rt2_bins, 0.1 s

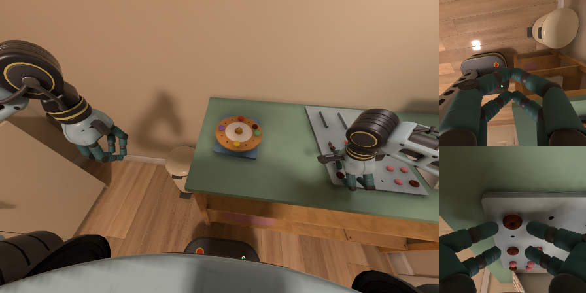R 380 -382 21, -1 -39 -92, 100 -2 0, 30, tips 19 -23 109, 19 23 109, -19 23 109, -19 -23 109. L 323 316 127, 0 -1 -100, 98 -17 1, 0, tips 18 5 130, 19 -8 130, -19 -8 130, -19 6 130. Base. Camera 126 8 455, 60 6 -80, 11 -99 0

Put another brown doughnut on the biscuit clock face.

0 128 128 127 128 128 128 186 128 128 128 128 128 128 128 128 128 128 128 128 128 128 128 128 128 128 255 128 128 128 128 128 128 128 128 128 128 128 128 128 128 128
